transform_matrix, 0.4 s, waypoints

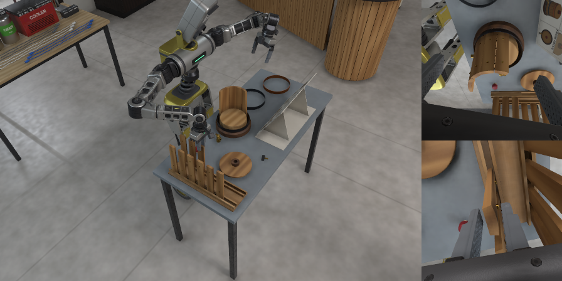R 396 -349 205, 0 -6 -100, 5 -100 6, 24. L 336 263 382, -11 -33 -94, 95 -31 0, 110. Base. Camera 1235 -1187 1499, -46 51 -73, 77 63 -6
right matrix: 0.999 0.047 0.000 0.396 0.047 -0.997 -0.064 -0.349 -0.003 0.064 -0.998 0.205; gripper: 0.024
left matrix: 0.290 0.951 -0.106 0.336 0.894 -0.309 -0.325 0.263 -0.342 0.000 -0.940 0.382; gripper: 0.110
base: 0.000 0.000 0.000

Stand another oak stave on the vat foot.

right matrix: 0.999 0.050 0.005 0.396 0.050 -0.997 -0.065 -0.349 0.002 0.065 -0.998 0.198; gripper: 0.000
left matrix: 0.290 0.951 -0.104 0.336 0.894 -0.308 -0.326 0.263 -0.342 0.002 -0.940 0.382
